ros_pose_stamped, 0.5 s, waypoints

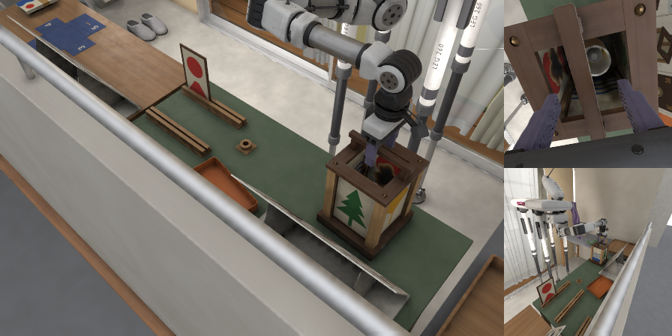R 612 230 274, 0 0 -100, 99 -10 0, 64. Base. Camera 1307 488 1060, -47 -44 -76, -64 76 -5
pose: {position: {x: 0.6121, y: 0.2301, z: 0.2737}, orientation: {x: -0.742, y: -0.670, z: 0.000, w: 0.003}}
gripper: {position: 0.0644}
base: {forward: 0.0000, left: 0.0000, turn_left: 0.000}

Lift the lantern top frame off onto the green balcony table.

pose: {position: {x: 0.6118, y: 0.2289, z: 0.2496}, orientation: {x: -0.743, y: -0.670, z: 0.000, w: 0.003}}
gripper: {position: 0.0049}
base: {forward: -0.0001, left: 0.0001, turn_left: 0.000}
